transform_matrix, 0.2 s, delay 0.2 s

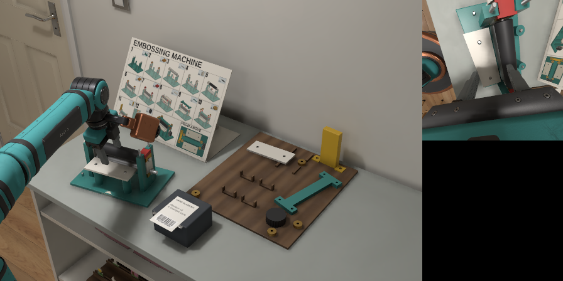R 519 -1 142, 21 -3 -98, 97 -14 21, 59. Base. Camera -660 -690 1117, 77 26 -58, 29 -96 -3
matrix: 0.141 0.968 0.210 0.519 0.990 -0.137 -0.033 -0.001 -0.003 0.212 -0.977 0.142; gripper: 0.059
base: 0.000 0.000 0.000

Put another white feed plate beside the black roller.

matrix: 0.187 0.968 0.169 0.576 0.982 -0.180 -0.052 -0.077 -0.020 0.175 -0.984 0.186
